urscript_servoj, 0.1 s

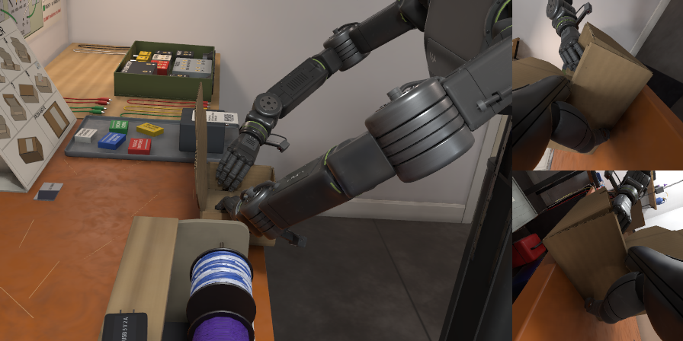R joints 35 49 -71 92 116 -18 -100, 487 -118 14, 46 25 -85, 5 95 31, 7, tips 12 31 103, 18 50 104, 3 51 105, -11 53 103, -23 58 92. L joints 72 41 -121 88 15 14 24, 488 93 14, 36 -26 -90, 4 97 -26, 5, tips 11 -31 103, 17 -47 104, 3 -49 105, -11 -51 102, -24 -54 92. Torso joints 742. Base. Camera 535 980 563, -8 -90 -42, -99 5 9
servoj([0.6174, 0.8547, -1.2444, 1.5997, 2.0332, -0.3160, -1.7537]) # right
rq_move(232) # right
set_thumb([0.012, 0.031, 0.103]) # right
set_index([0.018, 0.050, 0.104]) # right
set_middle([0.003, 0.051, 0.105]) # right
set_ring([-0.011, 0.053, 0.103]) # right
set_little([-0.023, 0.058, 0.092]) # right
servoj([1.2649, 0.7167, -2.1152, 1.5383, 0.2621, 0.2383, 0.4247]) # left
rq_move(240) # left
set_thumb([0.011, -0.031, 0.103]) # left
set_index([0.017, -0.047, 0.104]) # left
set_middle([0.003, -0.049, 0.105]) # left
set_ring([-0.011, -0.051, 0.102]) # left
set_little([-0.024, -0.054, 0.092]) # left
set_torso([0.742])
set_base([0.000, 0.000, 0.0000])

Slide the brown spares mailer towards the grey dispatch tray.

servoj([0.7988, 0.8694, -1.4557, 1.6488, 1.8711, -0.2658, -1.5028]) # right
rq_move(255) # right
set_thumb([0.014, 0.044, 0.098]) # right
set_index([0.018, 0.046, 0.102]) # right
set_middle([0.003, 0.048, 0.103]) # right
set_ring([-0.011, 0.051, 0.101]) # right
set_little([-0.023, 0.056, 0.092]) # right
servoj([1.3656, 0.7139, -2.2027, 1.6133, 0.2648, 0.1640, 0.4800]) # left
rq_move(255) # left
set_thumb([0.013, -0.048, 0.096]) # left
set_index([0.017, -0.040, 0.101]) # left
set_middle([0.004, -0.046, 0.104]) # left
set_ring([-0.011, -0.050, 0.101]) # left
set_little([-0.023, -0.051, 0.092]) # left
set_base([0.000, 0.000, -0.0001])
